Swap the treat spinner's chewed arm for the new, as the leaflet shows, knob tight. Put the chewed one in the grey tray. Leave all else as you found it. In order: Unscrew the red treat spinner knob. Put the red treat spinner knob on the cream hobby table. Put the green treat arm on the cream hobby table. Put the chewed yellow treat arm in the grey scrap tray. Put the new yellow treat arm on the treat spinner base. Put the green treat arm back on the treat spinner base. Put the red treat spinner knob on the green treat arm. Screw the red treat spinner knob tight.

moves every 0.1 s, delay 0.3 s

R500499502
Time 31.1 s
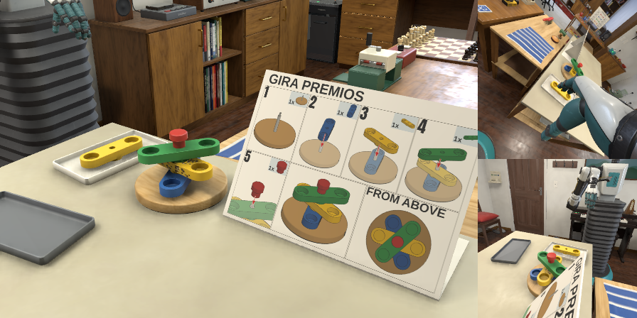C526 R389568582500600500585500447096t515488623i521606624m504606625r487607622l472604602e317579584

hold
Ri501500500r500489501l500498501
R500498501i502500500m501500500r500458494l502476507
Rm502500500r502437467l506446496
Rm502500500r503451448l507440468
Ri501500500r502479458l505464455
Rl501490466
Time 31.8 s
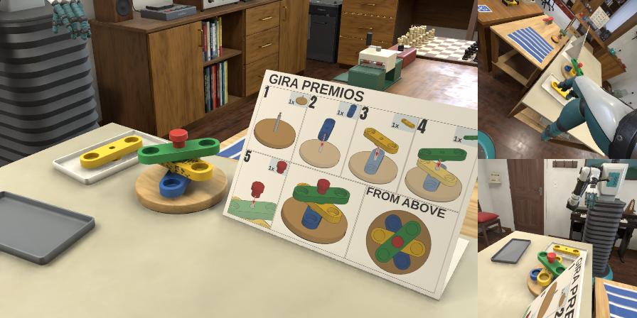C526 R389568582500600500585500447096t515488623i523605624m505606625r489548601l476560605e317579584

hold
Rr500500498l500502495
Rr500500498l500501497 B502497503
Rr500500498l501500498 B506488512
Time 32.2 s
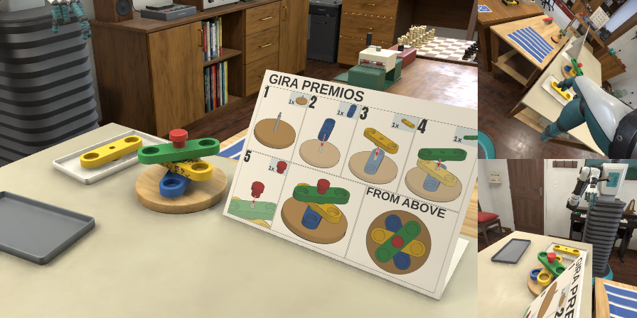C526 R389568582500600500585500447096t515488623i524605624m506606625r490539570l478538563e317579584

Rr500500498 B512477523
B518467534
R501501495 B523458543
Rr500501499 B528451551
